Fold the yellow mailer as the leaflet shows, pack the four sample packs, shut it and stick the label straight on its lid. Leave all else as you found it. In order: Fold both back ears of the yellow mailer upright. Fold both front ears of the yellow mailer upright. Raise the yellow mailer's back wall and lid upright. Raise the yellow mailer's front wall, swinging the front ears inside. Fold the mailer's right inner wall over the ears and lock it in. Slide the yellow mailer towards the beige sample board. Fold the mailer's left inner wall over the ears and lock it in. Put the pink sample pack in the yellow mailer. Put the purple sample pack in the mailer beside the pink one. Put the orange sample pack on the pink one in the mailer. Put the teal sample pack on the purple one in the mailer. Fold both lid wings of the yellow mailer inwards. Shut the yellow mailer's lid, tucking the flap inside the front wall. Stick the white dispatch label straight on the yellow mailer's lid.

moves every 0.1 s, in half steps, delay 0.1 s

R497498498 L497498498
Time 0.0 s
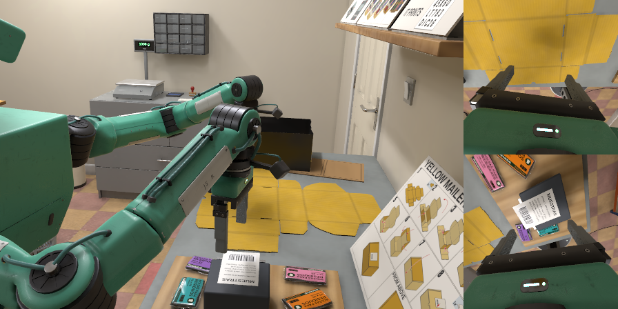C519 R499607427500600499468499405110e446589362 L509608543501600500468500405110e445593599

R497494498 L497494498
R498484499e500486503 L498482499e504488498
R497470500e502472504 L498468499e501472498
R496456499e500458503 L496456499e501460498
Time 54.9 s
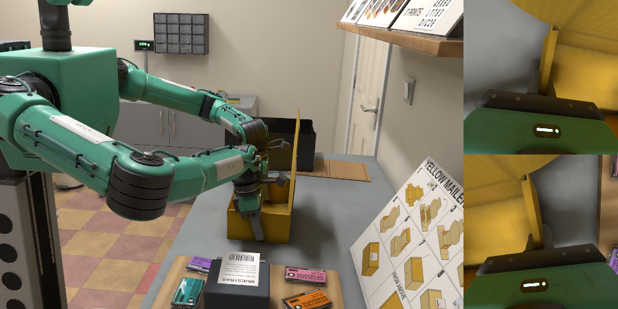C519 R519644490526597496486500401009e459574413 L529641550526597496486500401008e479589638

hold
hold
R498514500500500500509 L500504500500500500509
L500508500
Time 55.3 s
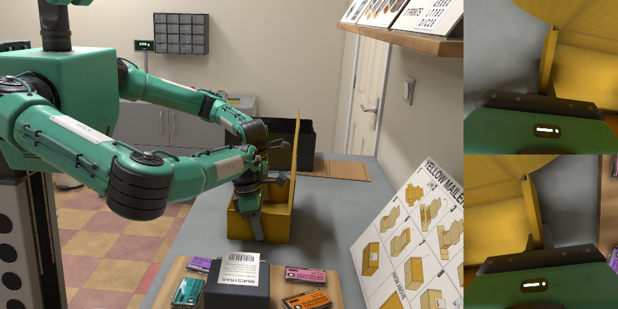C519 R519644490526597496486500401009e459574413 L529641550526597496486500401008e479589638

L500518500
L498528500
L498536500500502502500
L498542500
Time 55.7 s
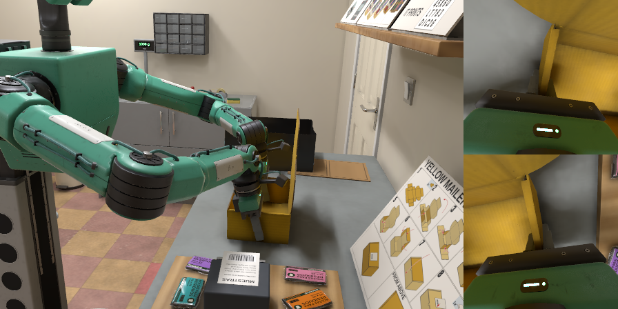C519 R519644490526597496486500401010e459574413 L529642550526596496486500401009e479589638

L500546500
L500548500500502498509
L500550500
L500550500
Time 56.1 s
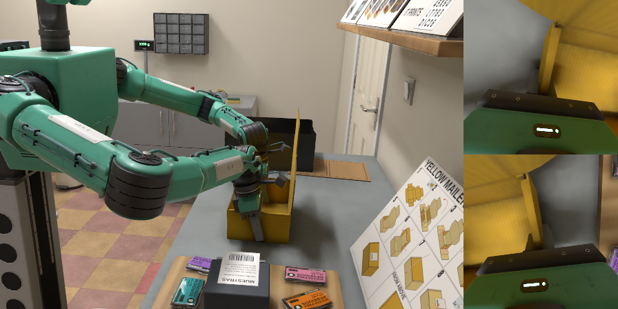C519 R519644490525597496486500401010e459574414 L528643550524597497486500401010e479590637

L502550500
L502546500e494512501
L502530500
R500508500500500498519 L502512500499500496518
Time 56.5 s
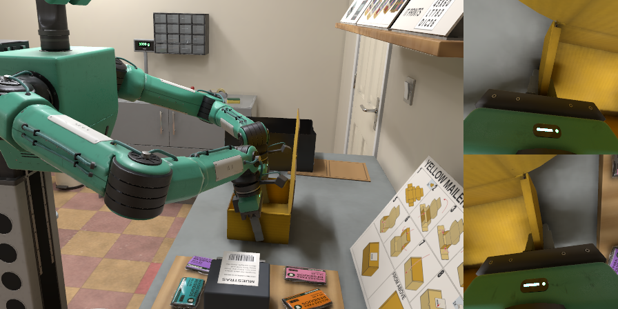C519 R519644490525597496486500401010e459574414 L528643550524597497486500401010e480590637

R500500500 L504496499
R498492500 L504484499
R498490500 L502486500
hold
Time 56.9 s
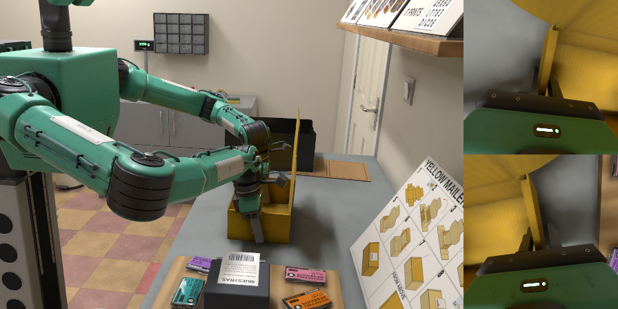C519 R519644490525597496486500401029e459574413 L529642550524597497486500401028e480589637

L494494501
hold
hold
hold
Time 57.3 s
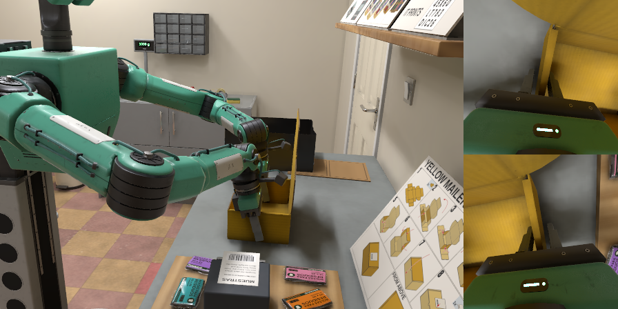C519 R519643490526596496486500401029e459574413 L529641550525597496486500401028e480589638

L500500500
hold
L498500500
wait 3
R494476499 L498456500
R488454500e501476494 L498412500
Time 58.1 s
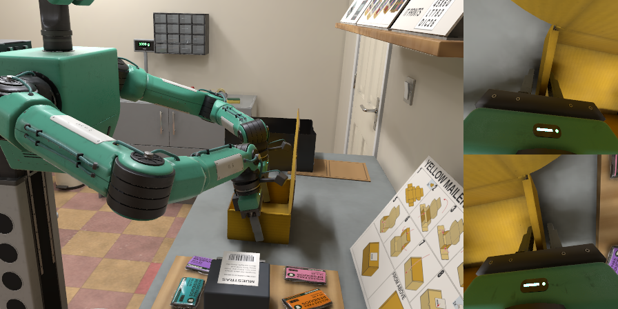C519 R519643490526596496486500401029e459574413 L529641550525597496486500401028e479589638

R486442502e501470492 L498390500500502500500
R486444502e501472494 L498398502500504500503
R488444502e501472496 L501410508501516504500
R488446500500500502503 L500426516501526508500
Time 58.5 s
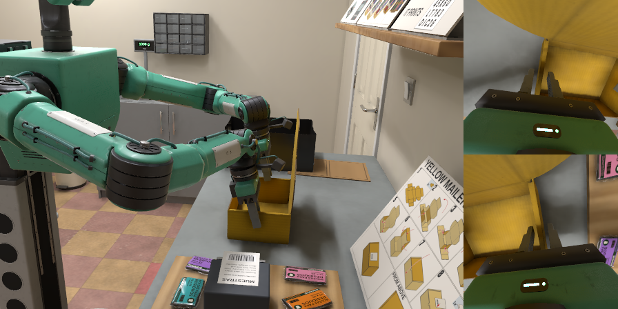C519 R516631491526596496486500401029e459566411 L529618550525597495483500401031e482578639

R487446496 L499440522499532508500
R486448488501500504509 L499450522499534508503
R490460473501502508500 L497456523499534508500
R493476457502504514510 L499456520499536508500
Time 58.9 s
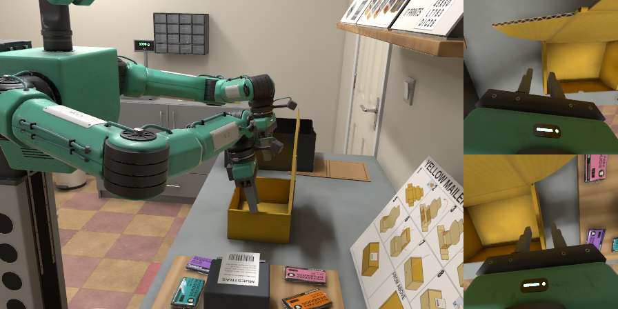C519 R514621490525597496486500401041e458562409 L529607554518598491463498407034e482573642

R496490446502504516500 L499456520500536510500e500470510
R495494444504504516510 L499456522502534510504e503472504
R497496444502504514500 L499454522501534508500
R502498445502504514508 L499456520499534506500
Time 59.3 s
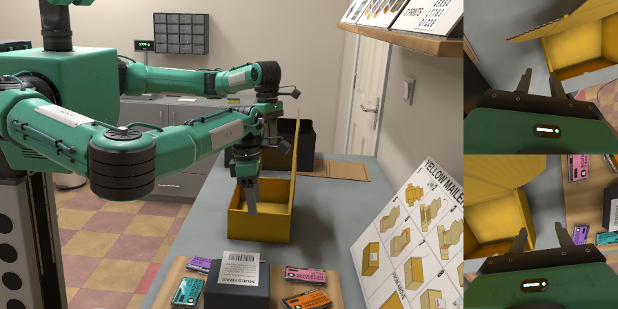C519 R513618479514599498483500401061e453561403 L529598559509599487440495420038e481568645

R506498448502502514500e488492486 L503460518499534504500
R512498448502502512504 L508466515499534504500
R520498448501504508500 L514470510496536503500
R525500452501504506500 L517474505494536499503
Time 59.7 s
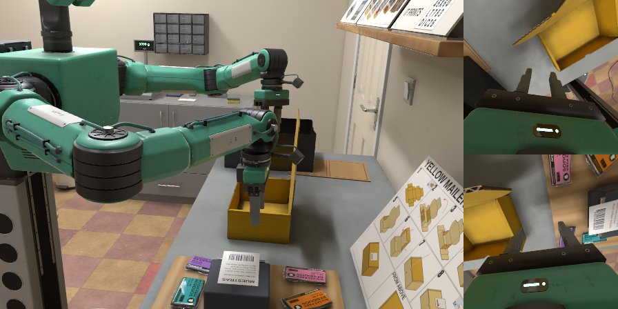C519 R515617468504600499481500402073e450560399 L530590563502599485422492438038e481565646

R530500457501502506500 L521480503493534497500
R535500462 L522484501495534495500
R539502464 L526486496493534493500
R541502463 L527488494491534493500e508494487
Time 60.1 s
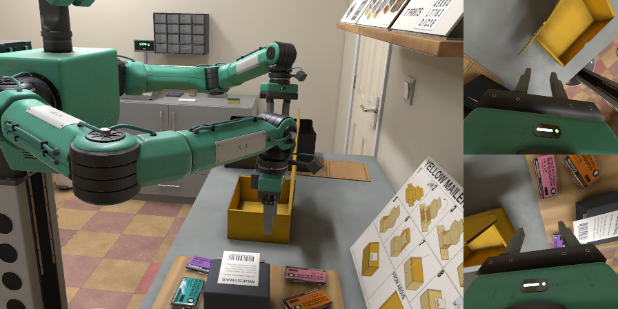C519 R522618458500600500479500402073e449560399 L535585564499598481408491461041e482564644

R541504465 L528490496491534493500
R540508470500502498500 L528488496493534493500
R531524475 L527490494493534493500
R521538481 L527488494491534491500
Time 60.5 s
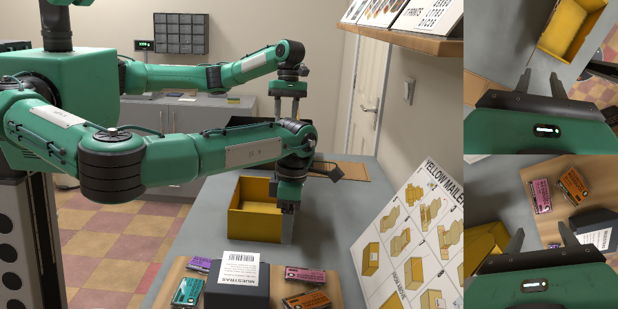C519 R531619451500600500478500402073e452561401 L541583563497597475401494486041e484563641

R511548490 L525488494491534491500
R502548498e508520511 L524490496491530493500
R498530500 L514494498495518497500
L502496498498506498500
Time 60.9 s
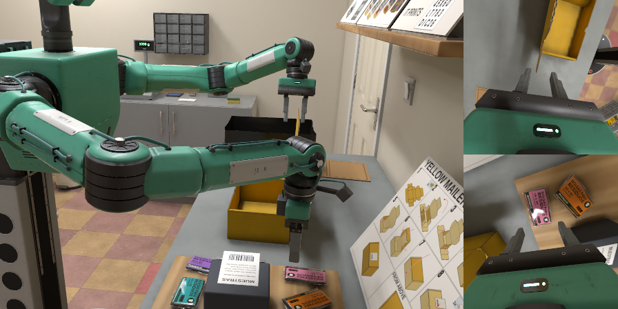C519 R534629448500600500478500402073e453565403 L548581562496595470401499512041e486562638

hold
L496498501
R498498500
hold
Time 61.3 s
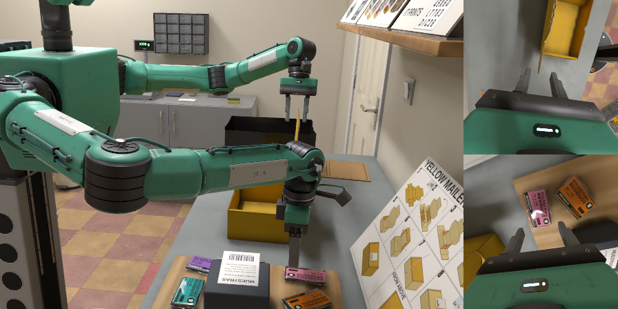C519 R534630448501600500478500402073e452565403 L548581562496595469401500514041e486562637

hold
R496496503
hold
hold
hold
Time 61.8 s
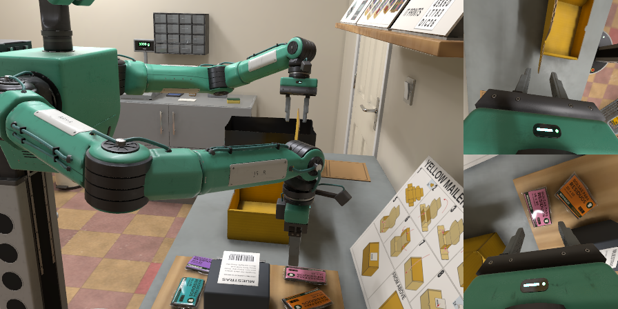C519 R534630449501600500478500402073e452565403 L548581562496595469401500514041e486562637

R498526500500496500500
R498552500500490502500
R498558500
R500546500
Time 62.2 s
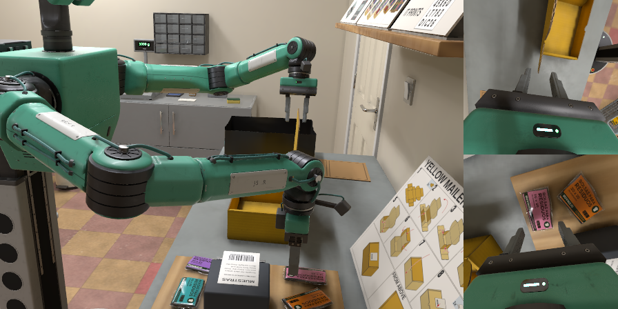C519 R534637449499600500482500402073e453568404 L548581562496595469401500514041e486562637

R498530498
R496514501500498498500
R498504500
hold
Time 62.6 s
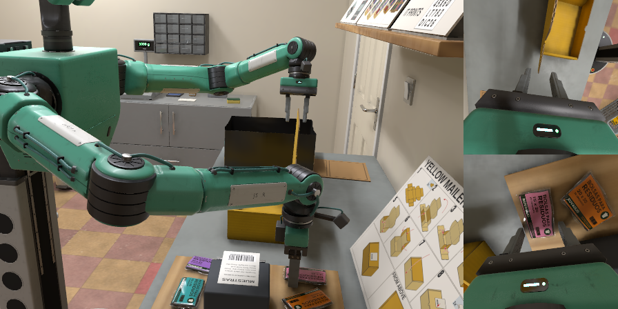C519 R534643449500600500483500401073e453572405 L548581561496595469401500514041e486562637

R498498500
R498496500500500500460
R498496500500500500460
R498498500500500500460
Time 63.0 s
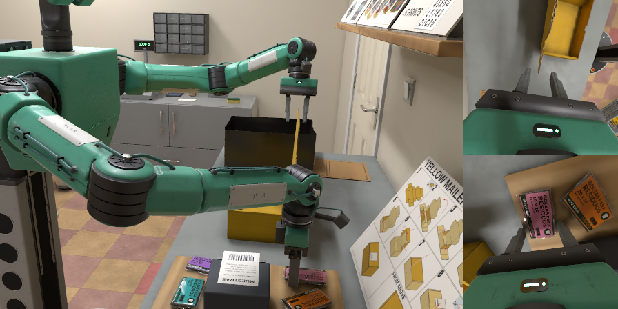C519 R534643448500600500483500401058e453572405 L548581562495595469401500514041e486562637

R498498500500500500490
R498498500500500500490
R498498500500500500490
R496498501500500500490
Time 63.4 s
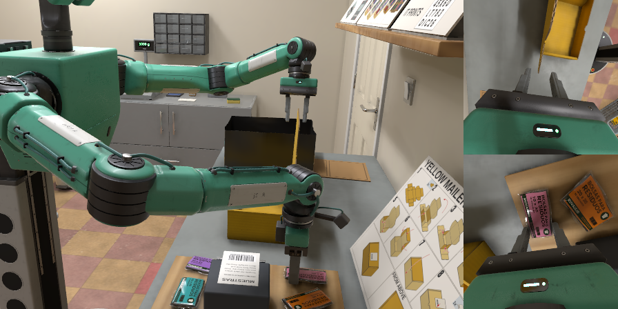C519 R534643448500600500483500401048e453572405 L548581562496595469401500514041e486562637

R496498501500500500490
hold
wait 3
R498452500e504476499
R498406500e505452495
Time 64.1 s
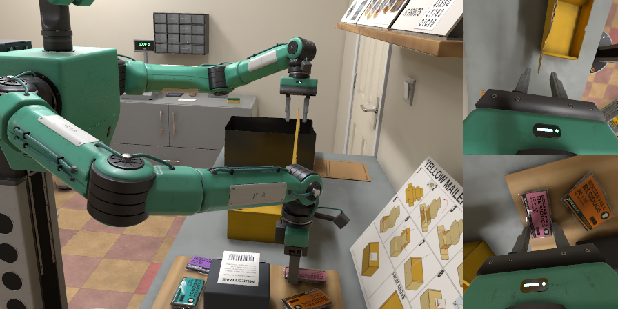C519 R534643449500600500483500401048e453572405 L548581562496595469401500514041e486562637

R494384503
R483396509
R460426530
R434464555
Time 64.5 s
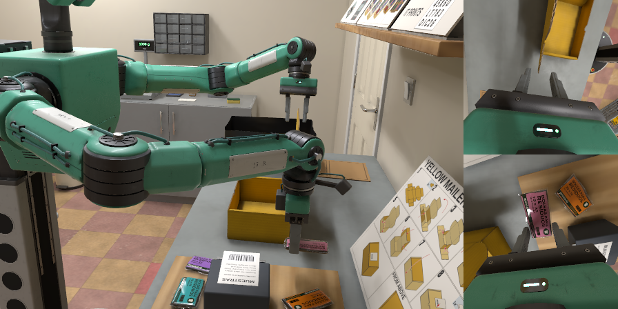C519 R533622449500600500483500401048e452562402 L548581562496595469401500514041e486563637

R420486571e490494489
R423494581
R443498592
R467500602500498502500
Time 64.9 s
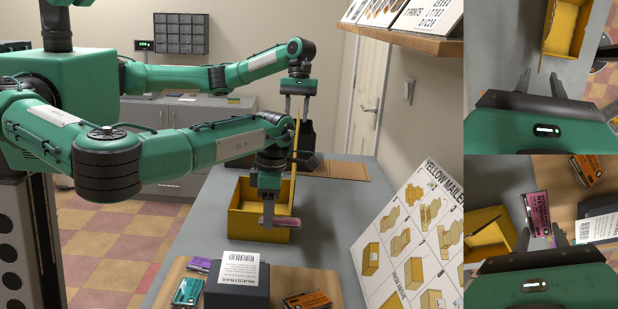C519 R518617463501600500483500401048e450560400 L548581561495595469401500514041e486563637

R487502609
R499502611e556504574
R505500613e555498579
R505498613500498498500
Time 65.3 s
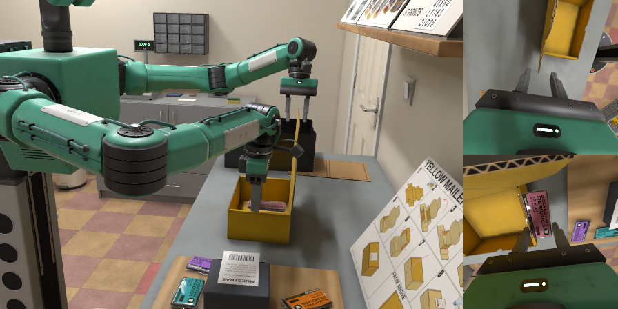C519 R515617486499600500484500401048e459561411 L548581562495595469401500514041e486562637

R505500611
R507498610502498500500
R505500609
R504504605e532502592
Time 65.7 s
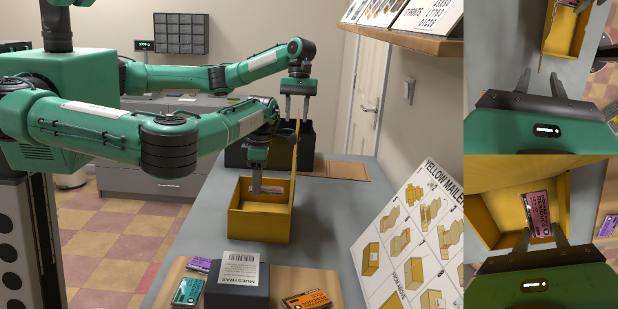C519 R517618510500600499485499401048e470561430 L548581562495595469401500514041e486563637

R504524592
R503550574
R502580540
R502596510
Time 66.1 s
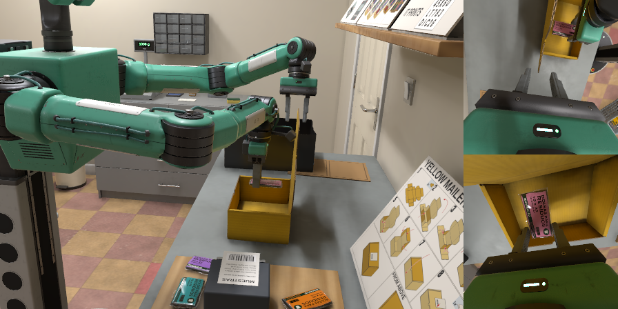C519 R518623530499600500485500401048e475564448 L548581562496595469401500514041e486562637

R499594496e496546511
R495578497
R498546498
R498518498500500500516
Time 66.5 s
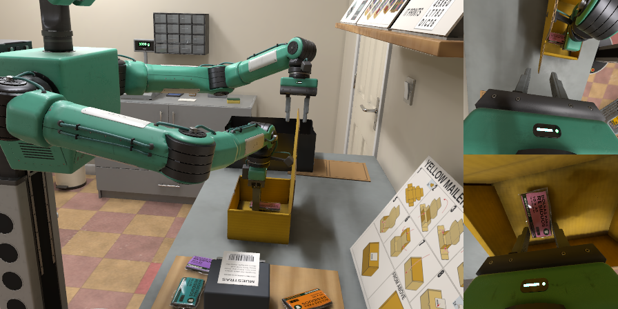C519 R518643532500600500486500401048e475574451 L548581561495595469401500514041e486562637

R498502498
hold
hold
hold
hold
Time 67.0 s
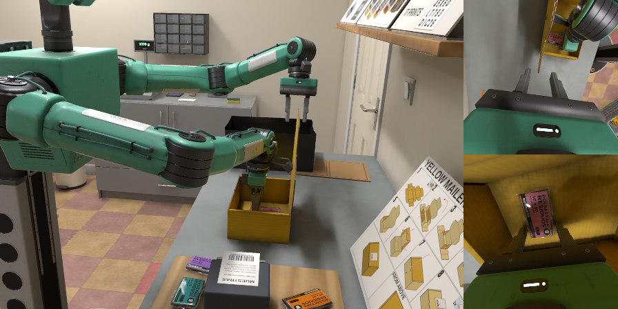C519 R518645532500600500486500401064e474575451 L548581562495595469401500514041e486562637

hold
hold
R497498496
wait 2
R496496499
hold
R498490498
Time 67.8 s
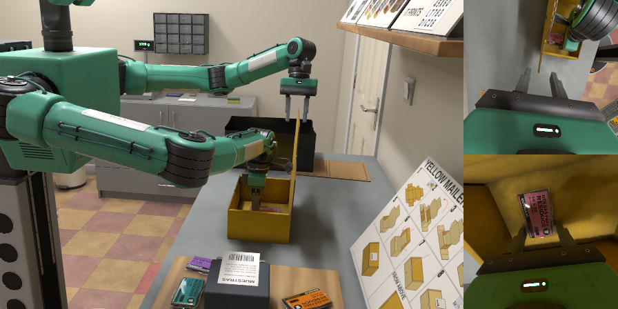C519 R518645532500600500486500401064e474575451 L548581562495595469401500514041e486562637

R498454498
R498412498
R495392497
R493392491e504444487
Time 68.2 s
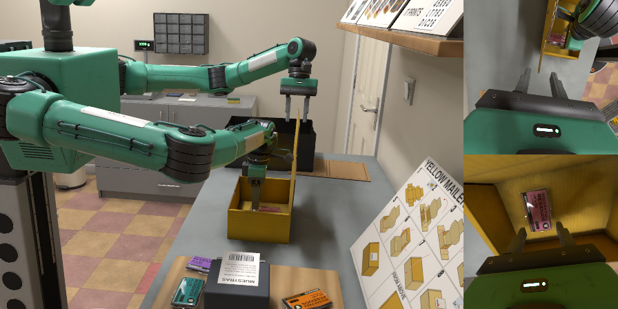C519 R518633532500600500485500401064e475568449 L548581562495595469401500514041e486562637

R482418462e496454462
R469452428500502500503e483476428
R459478405500504500500e471492407
R456492398500504500500e465502406
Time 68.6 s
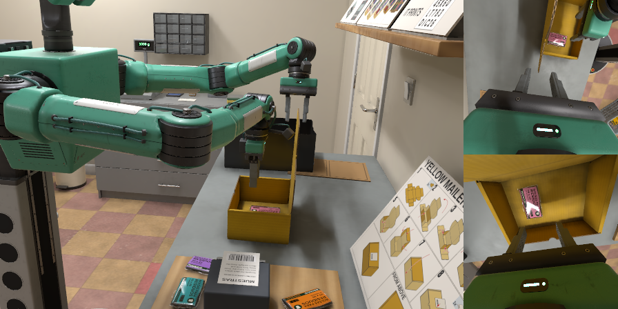C519 R515619524500600500485500401067e474562440 L548581562495595469401500514041e486562637

R454500398500504500500e459502407
R454502400498504502503
R454502398498506502500
R454502398
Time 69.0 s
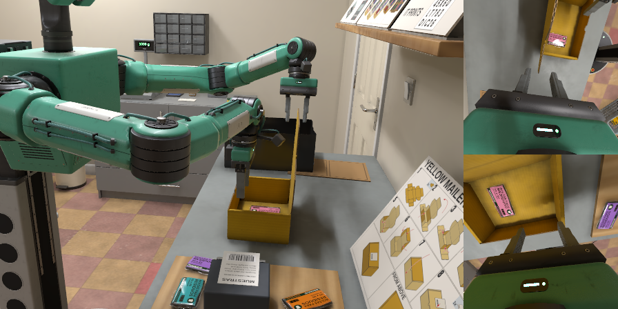C519 R506618503501600500482500402070e465561419 L548581562495595469401500514041e486563637

R454500398500504500500
R454500398500504500503e431496420
R456500400500506500500e425494422
R456500400e422494429
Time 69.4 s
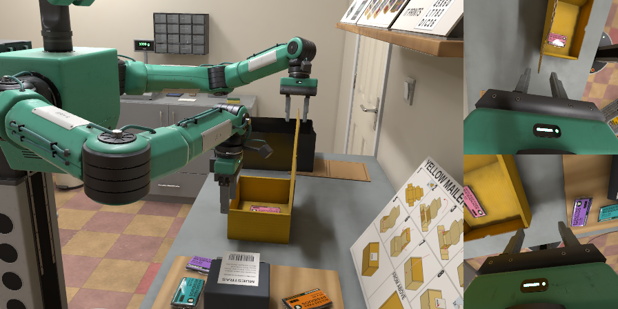C519 R496618481501600500479500402073e450561400 L548581562495595469401500514041e486562637

R454504400498504502500
R457512405498504502500
R472544434500504500500
R485574466
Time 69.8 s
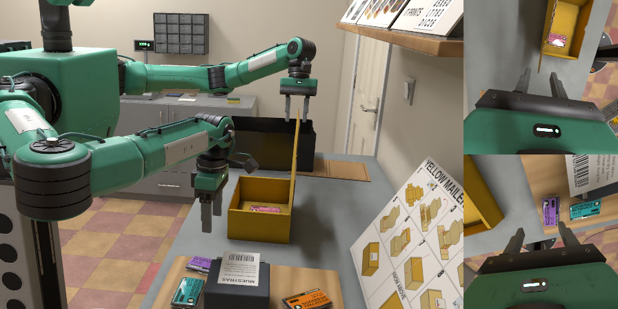C519 R487619460500600500475500403073e432561385 L548581561496595469401500514041e486563637

R492558489
R498520498
hold
hold
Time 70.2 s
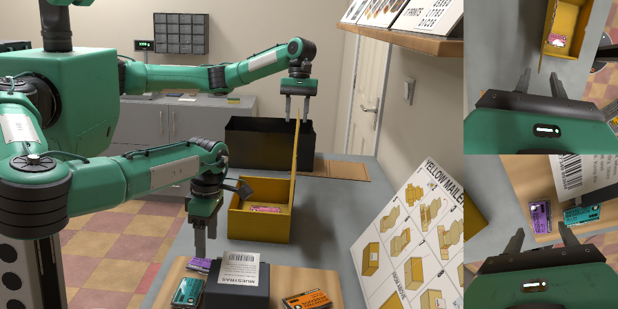C519 R485630455500600500475500403073e428565383 L548581561495595469401500514041e486563637

hold
R498498500
hold
R498498502
hold
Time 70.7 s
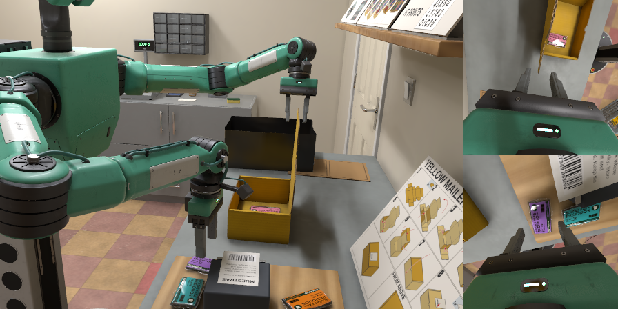C519 R485630455500600500474500403073e428565383 L548581561495595469401500514041e486563637

hold
hold
R498526500500506500500
R496552501500510500500e505518505
R496560501500508500500
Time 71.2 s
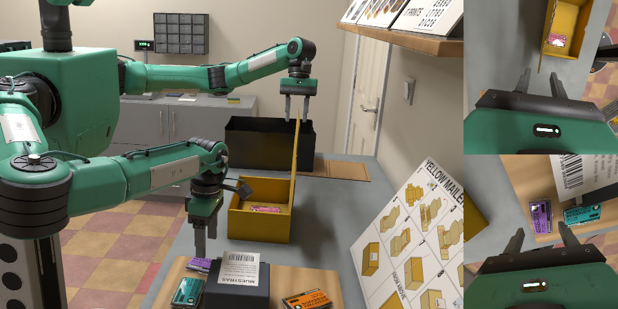C519 R485632455500600500473500404073e428566383 L548581561496595469401500514041e486563637

R498548500
R498530498
R496514501
hold
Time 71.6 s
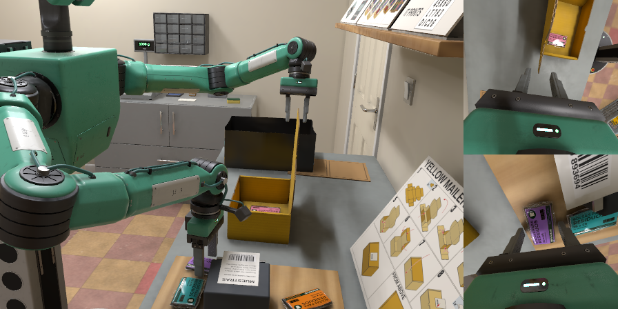C519 R485643455500600500470500405073e428570384 L548581561495595469401500514041e486563637

R498500500
R498498500500500500460
R498498500500500500460
R498498500500500500460
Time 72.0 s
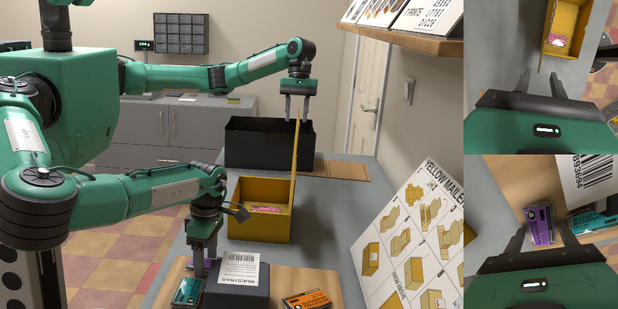C519 R485643455500600500470500405062e428570384 L548581561496595469401500514041e486563637

R498498500500500500490
R498498500500500500490
R498498500500500500490
R498498500500500500490
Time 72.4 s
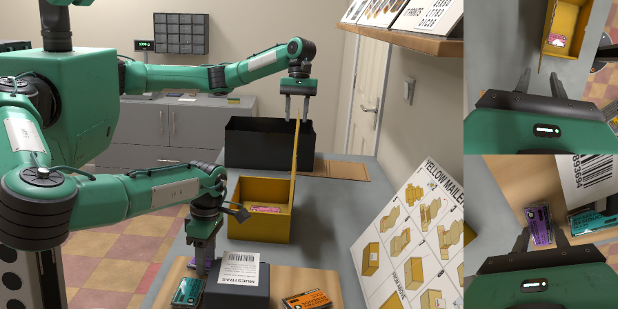C519 R485643455500600500470500405049e428570384 L548581561496595469401500514041e486563637

hold
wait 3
R498454500
R498410500
R498390502e504456497
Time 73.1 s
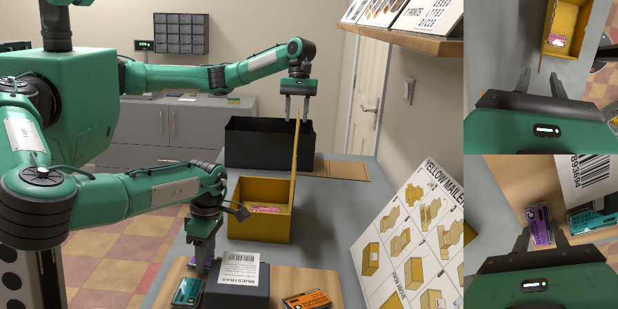C519 R485640455500600500470500405048e428569383 L548581561495595469401500514041e486563637

R502398512e515454504
R522426539500496500500
R541460569500494500500
R552484585498492500500
